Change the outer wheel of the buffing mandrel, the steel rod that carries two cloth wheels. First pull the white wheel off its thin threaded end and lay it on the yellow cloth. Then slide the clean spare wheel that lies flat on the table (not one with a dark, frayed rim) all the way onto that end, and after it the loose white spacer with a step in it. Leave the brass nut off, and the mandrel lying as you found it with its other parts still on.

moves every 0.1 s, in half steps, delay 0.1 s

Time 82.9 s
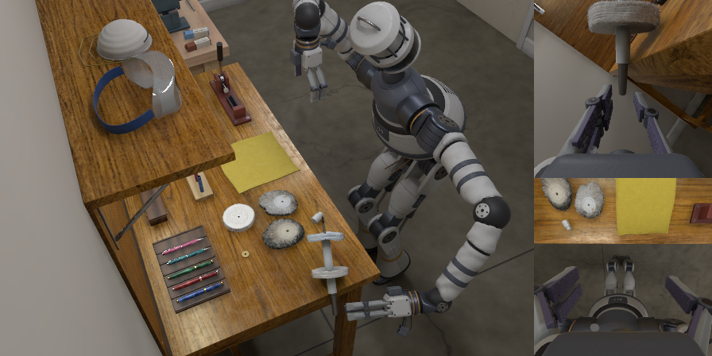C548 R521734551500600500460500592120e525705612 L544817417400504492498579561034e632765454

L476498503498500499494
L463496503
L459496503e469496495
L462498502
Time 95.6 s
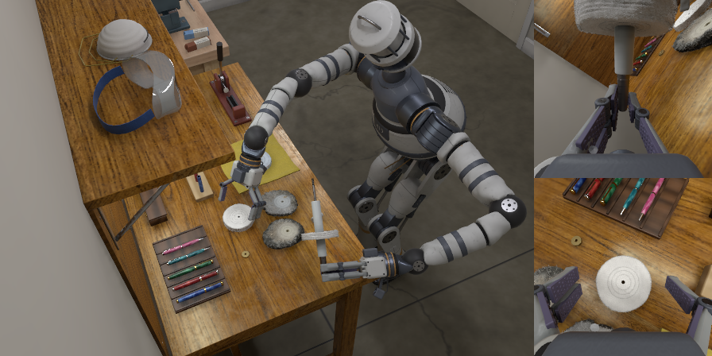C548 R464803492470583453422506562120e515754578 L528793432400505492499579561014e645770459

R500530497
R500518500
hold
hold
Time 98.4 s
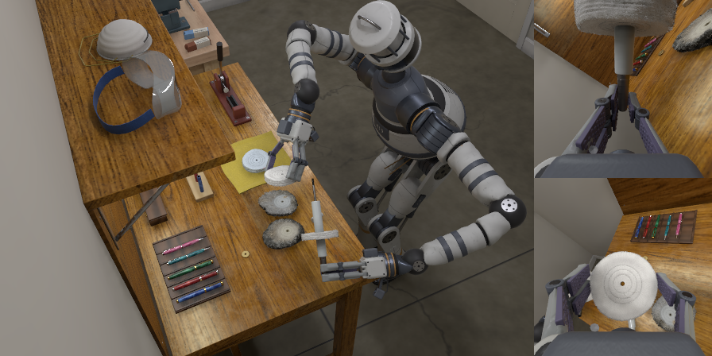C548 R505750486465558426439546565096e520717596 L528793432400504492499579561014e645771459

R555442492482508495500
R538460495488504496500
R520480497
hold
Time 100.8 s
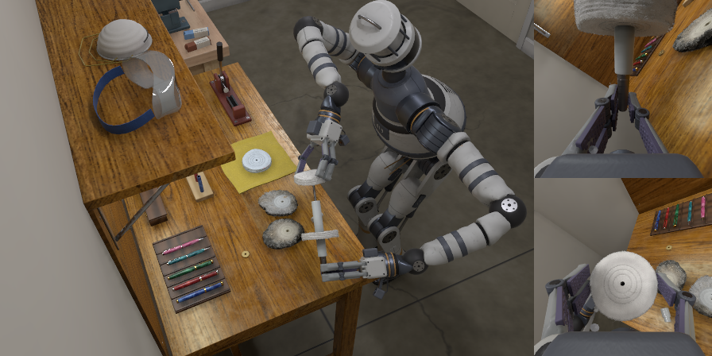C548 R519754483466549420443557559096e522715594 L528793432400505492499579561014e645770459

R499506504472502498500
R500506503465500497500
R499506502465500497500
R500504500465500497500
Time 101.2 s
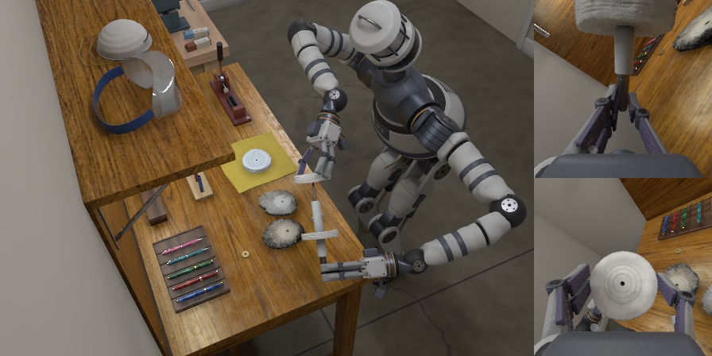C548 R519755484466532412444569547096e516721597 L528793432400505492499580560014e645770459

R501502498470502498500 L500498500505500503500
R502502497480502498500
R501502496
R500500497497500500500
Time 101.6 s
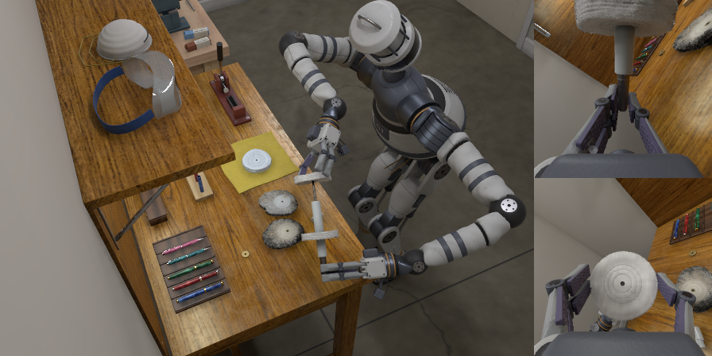C548 R519755483466519408446576536096e511729596 L528793432400504492498579561014e645770459

L502498501503500500500
hold
hold
hold
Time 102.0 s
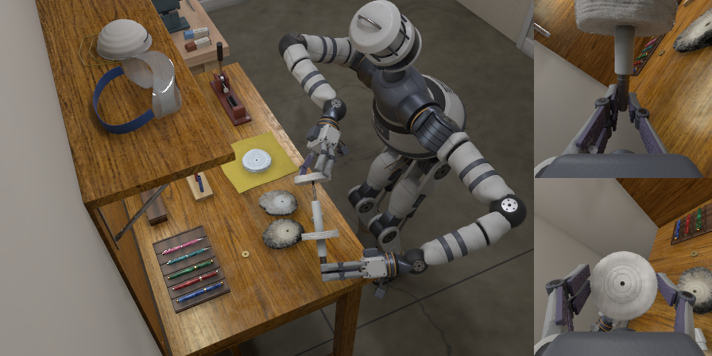C548 R519755483466519408445576536096e511729596 L528793432400504492499579561014e645770459

hold
R501508488
R502516477
R503522468
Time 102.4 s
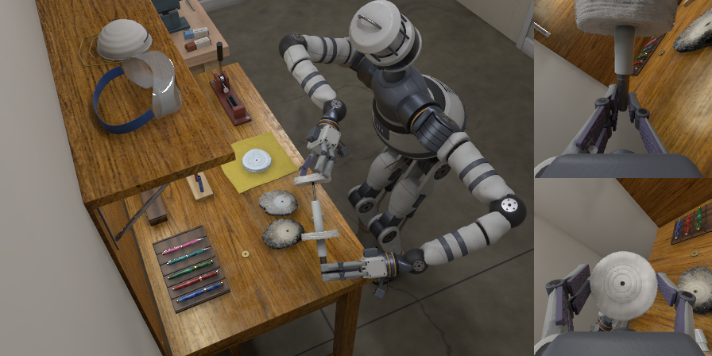C548 R519756481466519408446576536096e511731594 L528793432400505492499579561014e645770459

R503524468
R505524469
R505524469
R504518473
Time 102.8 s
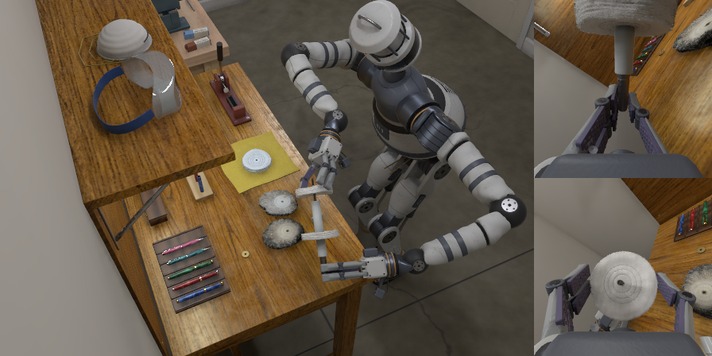C548 R520761475466519408446576536096e513735588 L528793432400504492499579562014e645770459

R502514480
R501508488
R501508491
hold
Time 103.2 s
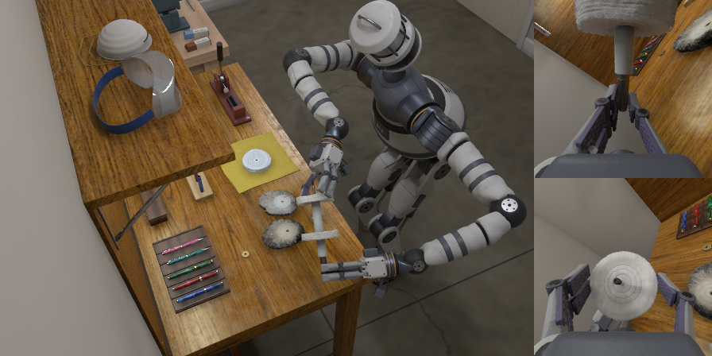C548 R520763472466519408445576536096e514737585 L528793432400505492499579562014e645770459

hold
hold
R501502498500500500523
hold
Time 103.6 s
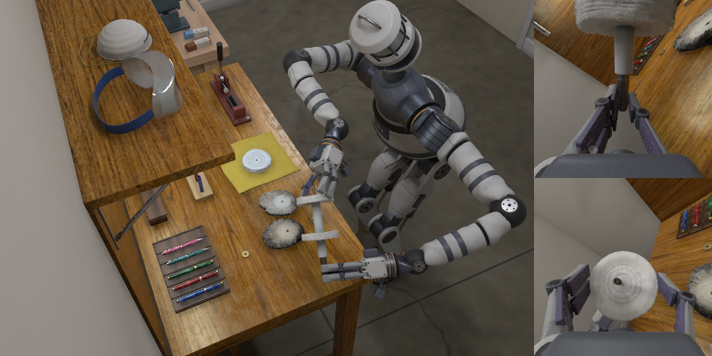C548 R521763472466519408445576536096e514737585 L528793432400505492499579562014e645770459

hold
hold
hold
hold
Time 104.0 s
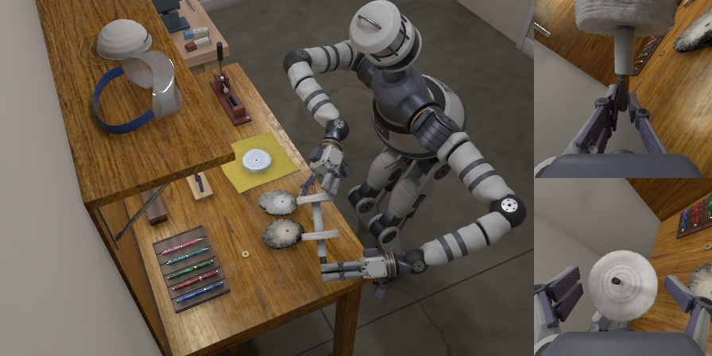C548 R521764471466519408445576536120e514737585 L528793432400504492499579562014e645770459

hold
L500500500500500500500
hold
hold
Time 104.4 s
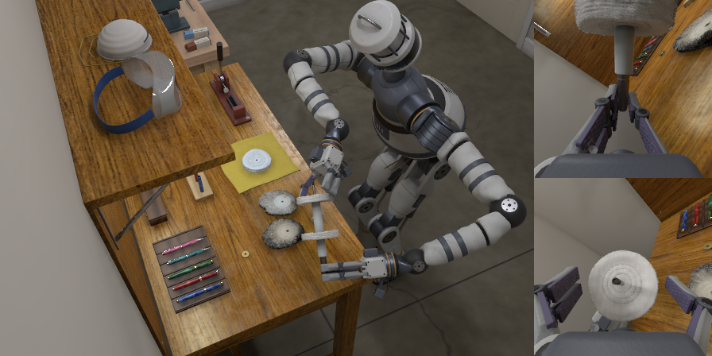C548 R521763471466519408445576536120e514737585 L528793432400504492499579561014e645770459

hold
R498488516
R497478532502500501491e494470530
R501470557506500502500
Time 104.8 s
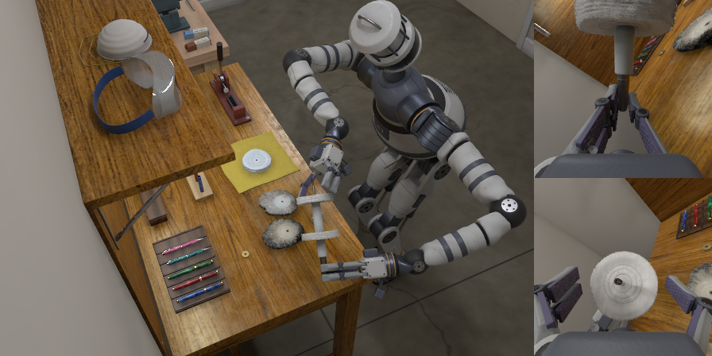C548 R520762474466519408445575536120e513735587 L528793432400504492499579561014e645770459

R509476570512498504464
R524504563520496507500
R537538545530494509460
R544564528536494511475
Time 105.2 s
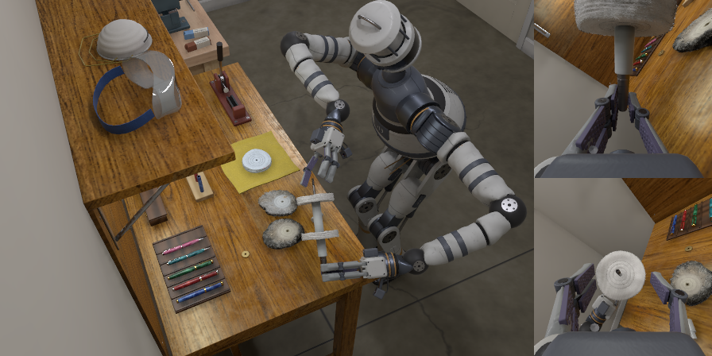C548 R524762486467528410441569543068e513726595 L528793432400504492499579561014e645770459

R543572523538494512478 L500498500
R534574521538494512500
R522572521538494512491e533476477
R511572520536494511500e532478479
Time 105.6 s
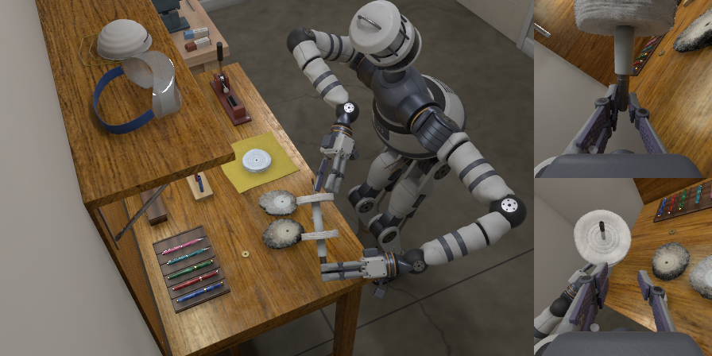C548 R531776490467547418434551555040e519722591 L528793432400504492499579561014e645770459

R499570519536494511500e528486478
R489570519536494511500e522492479
R485570518536494511500
R484560516532494510500
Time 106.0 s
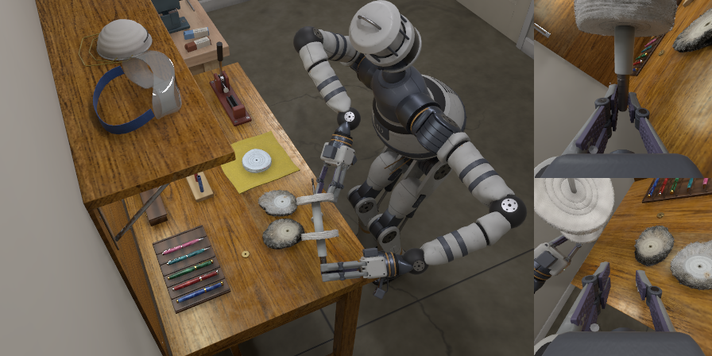C548 R529791494466564431428529563040e524720587 L528793432400504492499579561014e645770459

R486546512526496508500e505508486
R493526507515498503500e499510492
Re495508497
hold
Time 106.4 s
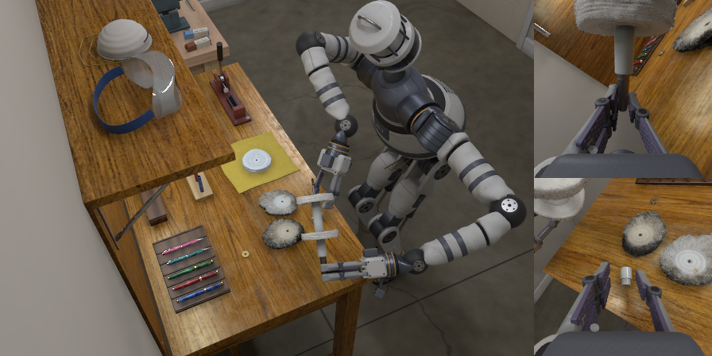C548 R527796495465569437426522564040e524721585 L528793432400504492499579561014e645770459

hold
hold
R496510492500500500497
R492522484500502500496
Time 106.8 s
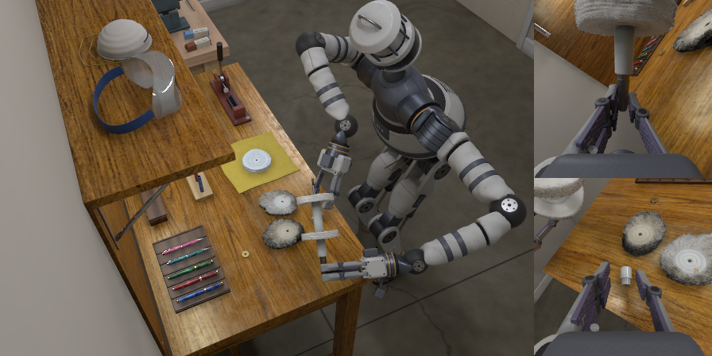C548 R527797494465569437426522564040e524722584 L528793432400504492499579561014e645770459

R490536483
R494542488
R496540495
R501534498
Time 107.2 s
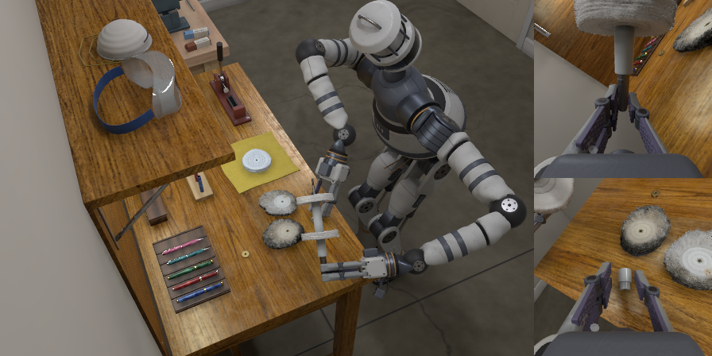C548 R526804492465569437427522565036e524727580 L528793432400505492499579561014e645770459

R500520500
hold
hold
R502500501500500500464
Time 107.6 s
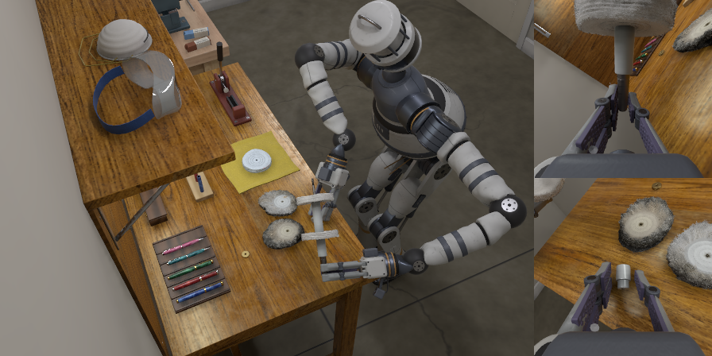C548 R526806492465569437427522565036e523729579 L528793432400504492499579561014e645770459

hold
hold
R500500500
hold
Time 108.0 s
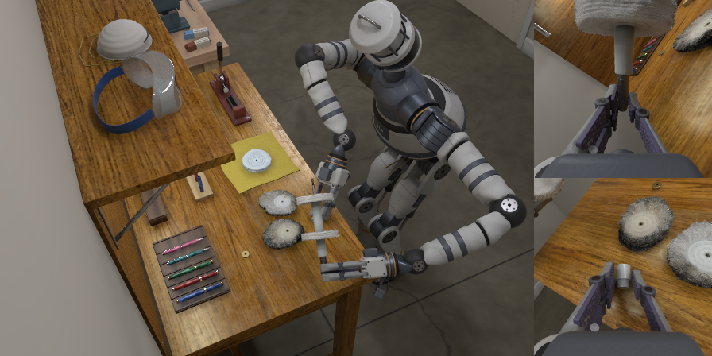C548 R526806492465569437427522565022e523729579 L528793432400504492499579561014e645770459

hold
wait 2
R500478500 L494500513497500500500
R499456504503500500500 L486502527494500501500e494508498
R497430522508492496500 L478502541492500501500e494510498
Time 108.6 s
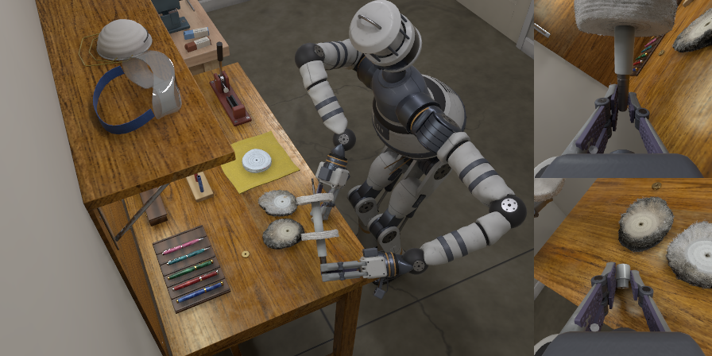C548 R526804492465569437427522565022e524726581 L527793433400505492499580560014e645771459

R495420545516484492500 L475502549490500500500e491516499
R493420561521476488500e478448587 L472502556488500499500e492526501
R495430570525472486500e465472588 L472502561488502499500e485512497
R493440573528470485500e456498584 L471504563488504499500e471470482
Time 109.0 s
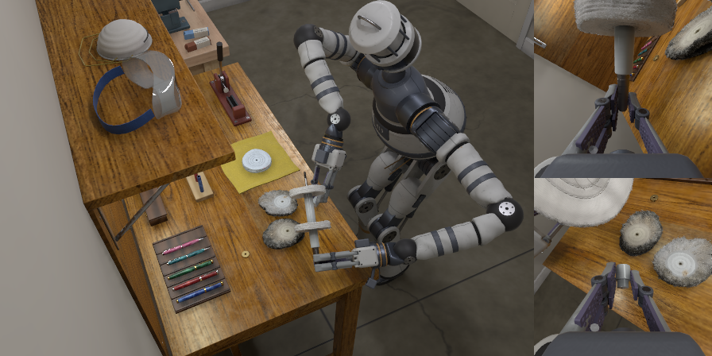C548 R525789501475577441421519558022e520717596 L522794442400505491499584554014e644775459

R489444571529470484500 L470502560488502499500e447414468
R484452567529470484500 L472508556487500498500e425392467
R477454560529470484500 L473502552487500498500e416404473
R471460555529470484500 L472506554487500498500e418430484
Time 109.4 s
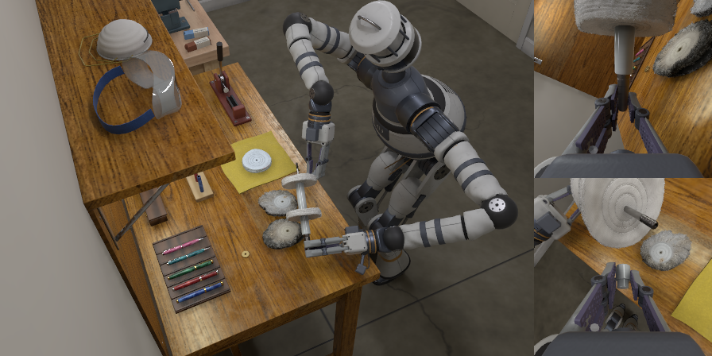C548 R522778516496589455412518543022e512720608 L516795455400505491500589545014e631758454

R464464551529470484500 L471502555488500499500
R456472545529470484500 L475506549491502499500
R449476538528468485500 L481502538493502500500
R447478534528468485500 L489500522497502500500
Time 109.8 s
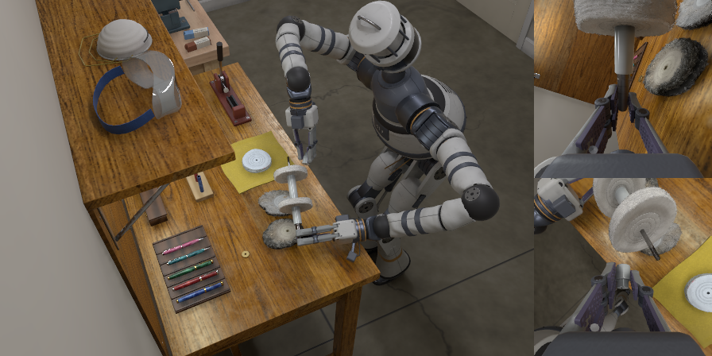C548 R515772524512595470407521530022e509724607 L512796463401505491501592538014e618750452

R445482532528470485500
R450484529525474488500
R457488523521478491500
R474492513513486495500
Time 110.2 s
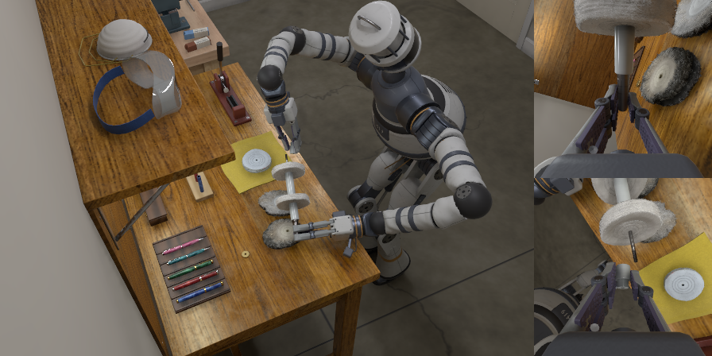C548 R504767530526596491405527515022e511728597 L511796465400505491501593537014e616750452

R490498508
hold
R499502502502500501500
hold
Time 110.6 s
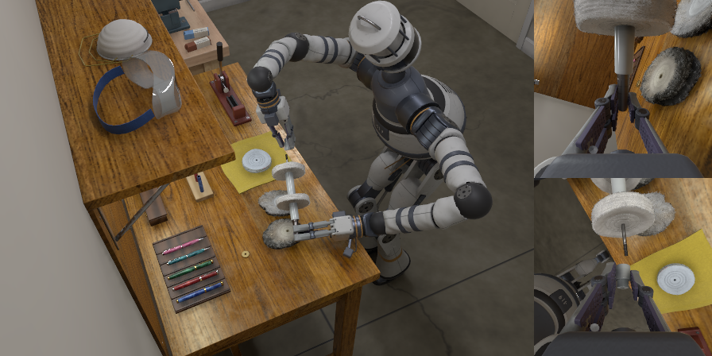C548 R503767531527596494405528513022e512729594 L511796465400505492501593537014e617750452

R500500500
hold
hold
R495494494
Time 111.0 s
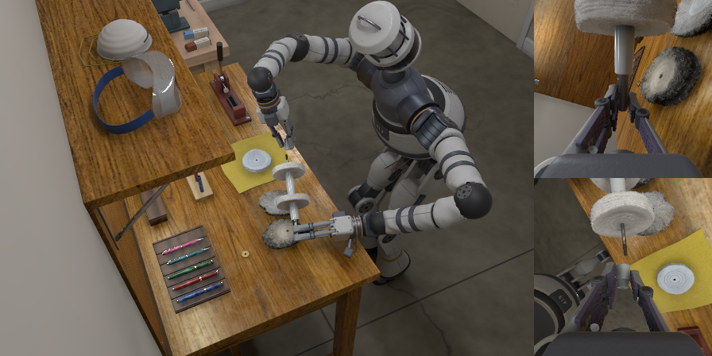C548 R503767531527596495405527513022e512729594 L511796465400505492501593537014e617750452

R489490488498500499500
R488492482
R494498481
R498502486
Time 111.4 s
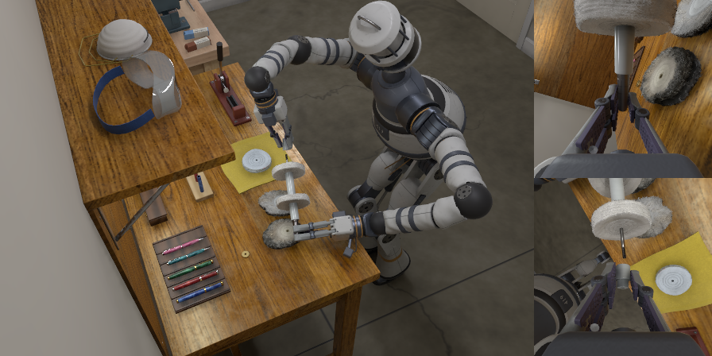C548 R501766528528596494405528513022e515730589 L511796465400505491501593537014e617750452

R500504490
R500506493
R502506494
R501506496
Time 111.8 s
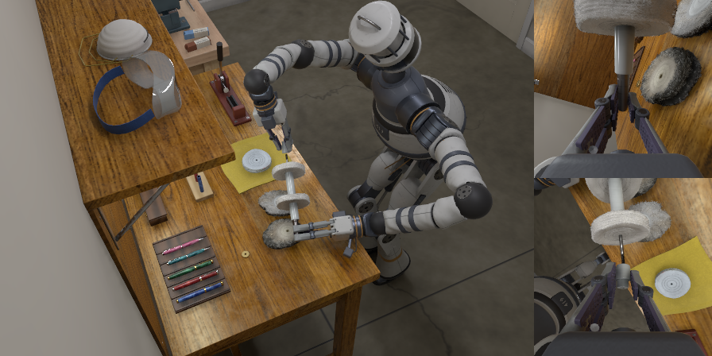C548 R501767526528596494405528513022e516730587 L511796465400505492501593537014e617750452

R500504497
R500504497
R501506498498500499500
R502506501496500499500
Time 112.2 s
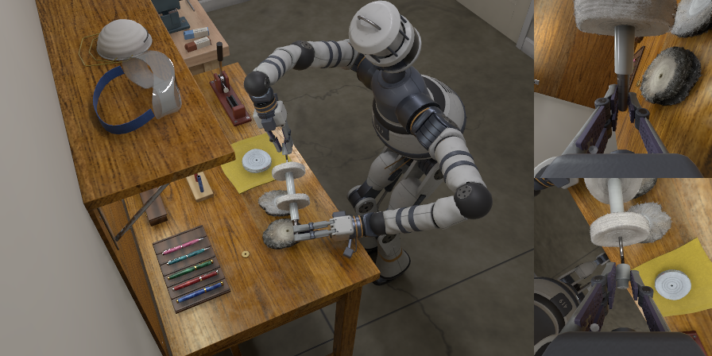C548 R501767526527596494405528513022e516731586 L511796465400505492501593537014e617750452

R500506503488500499500
R499506504480500498500
R500506507471500496500e453508584
R499506509465502497500
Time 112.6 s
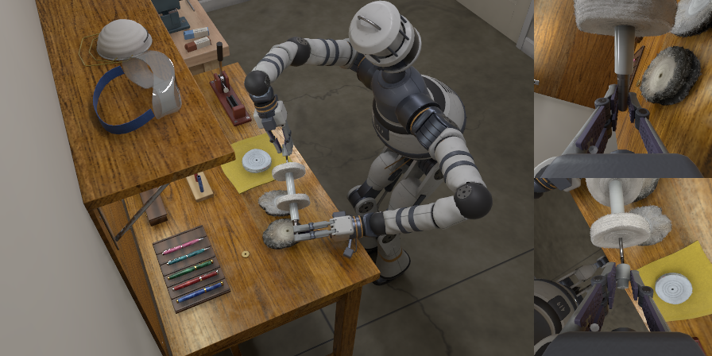C548 R501769526528595486405530510022e510731597 L511796465400505492502593536014e617750452

R500504507463502496500
R500504507466502496500
R499504504469500495500 L500500500504498501500
R500502500480500498500
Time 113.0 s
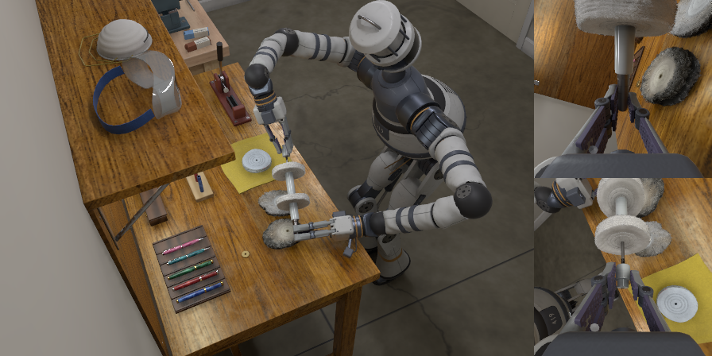C548 R501770527529589464406533504022e503734613 L511796465400505492502593537014e616749452

R501500498
hold
hold
hold
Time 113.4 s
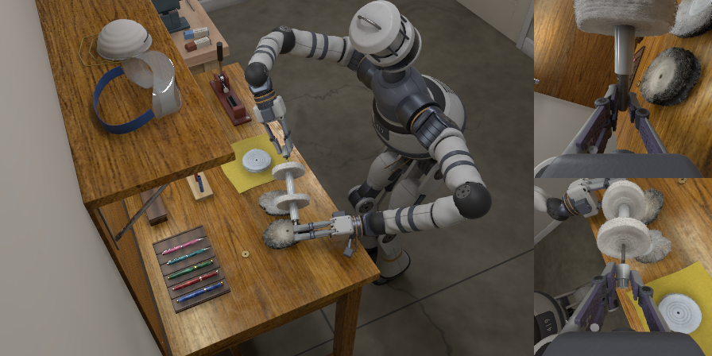C548 R501770527530586458406534502022e502735615 L511796465400505491501593537014e616749452

R501504488
R502508477
R503512468
R503512468
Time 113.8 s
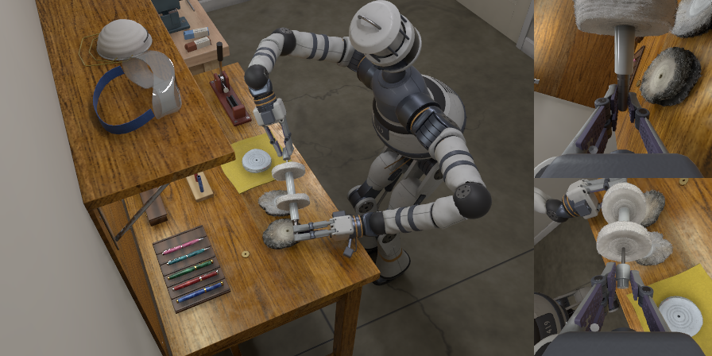C548 R502771524530586459406534502022e503735611 L511796465401505491501593537014e616749452

R504512466
R503510468
R503508475
R502504484
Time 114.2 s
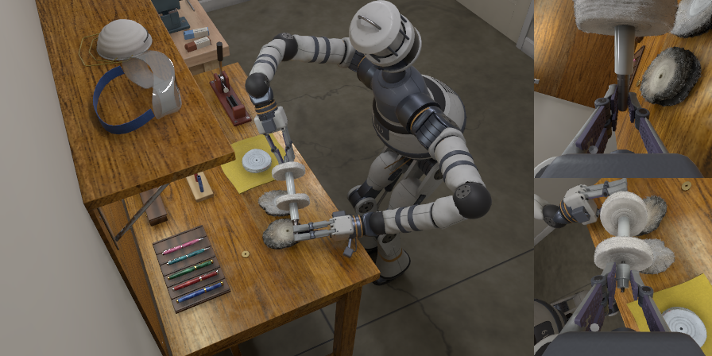C548 R502773518530586459406534502022e504736605 L511796465401505491501593537014e616749452

R500504490
R501502491
R502502494
hold
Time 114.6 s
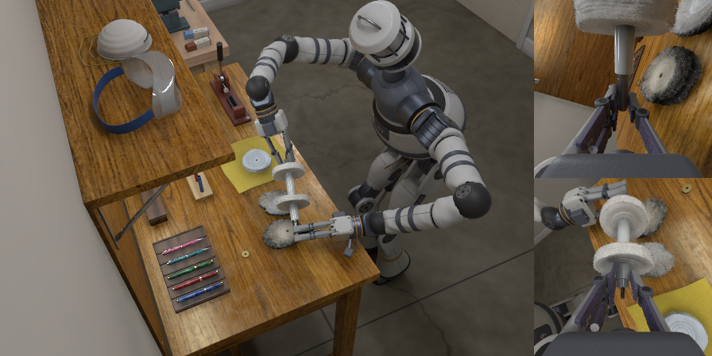C548 R502774516530586459406534502022e505736603 L511796465401505491501593537014e616749452

hold
R500502497498500499510
R500502497498500499509
hold
hold
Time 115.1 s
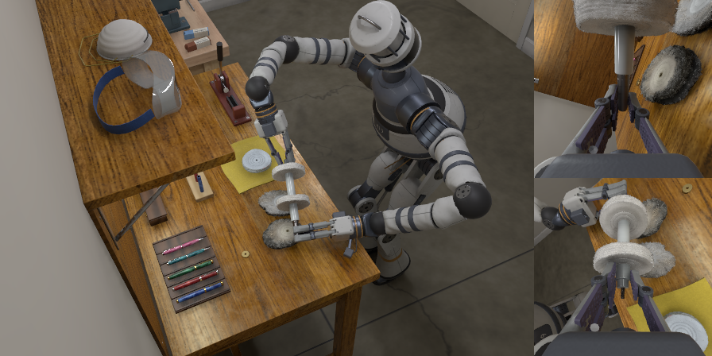C548 R502774516530586459406534502026e505736603 L511796465401505491501593537014e616749452

R501500498
hold
R500498500
R497490508
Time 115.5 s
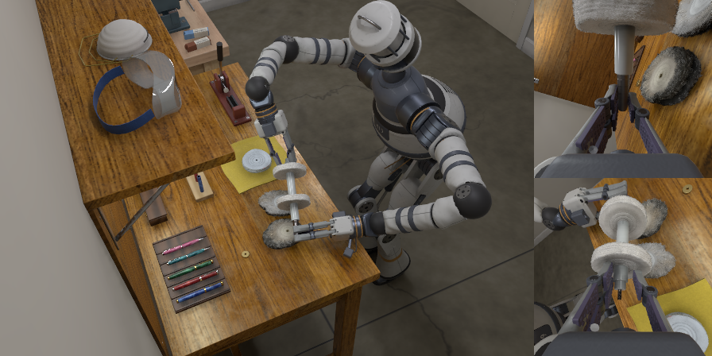C548 R502774516531586458406534501031e505737603 L511796465401505491501593538014e616749452

R493478517
R488464531
R487454540e499484529
R484450550e496488537
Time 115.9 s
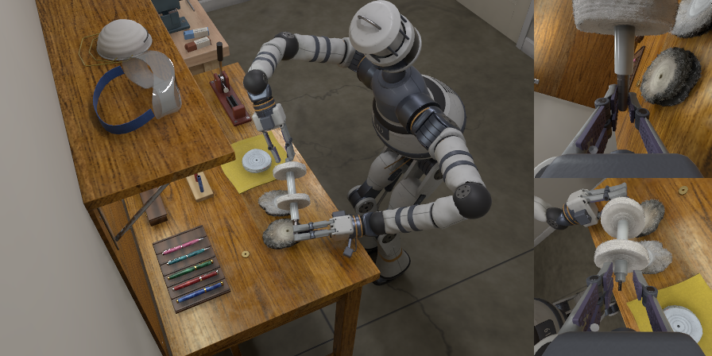C548 R500768521530586458406534502031e504734607 L511796465401505491501593537014e616749452

R485452556
R488462548
R492474536
R496488519
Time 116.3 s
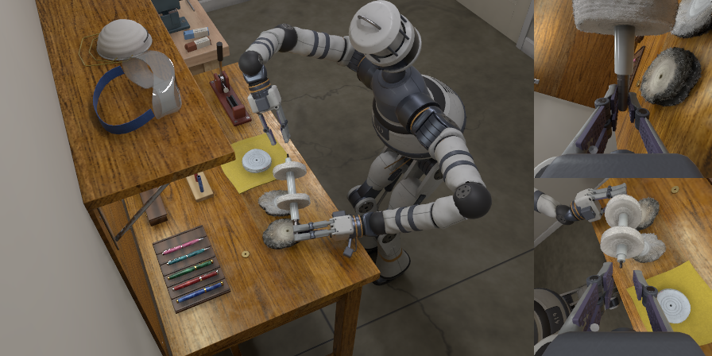C548 R498760530530586458406534502031e504732614 L511796465401505491501593538014e616749452

hold
hold
hold
L510496482
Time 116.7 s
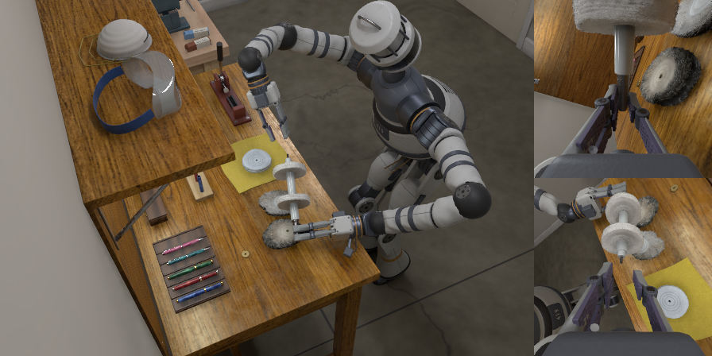C548 R498760531530586458406534502031e504731615 L511796465401505491501593537014e616749452

L519496462506500502500e553524501
L529494437510500502500e591556506
L536496425513500502500e609588516
R500498500 L542494417513498502500e606596523
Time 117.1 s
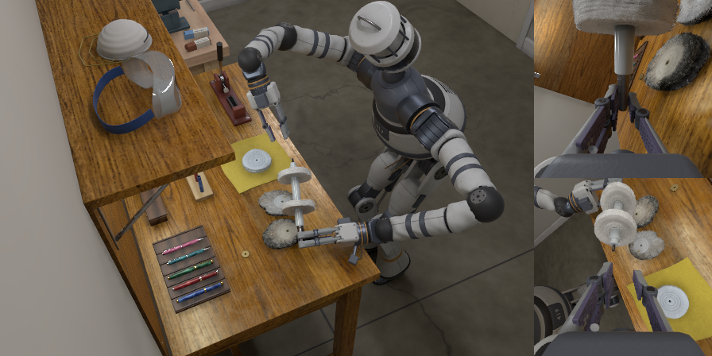C548 R498760531530586458406534502031e504732615 L516795453400505493501591542014e631759453

L545496412512498501500e580574525
L545496409512496501500e555538522
L546500407512496501500
L545496409513496502500
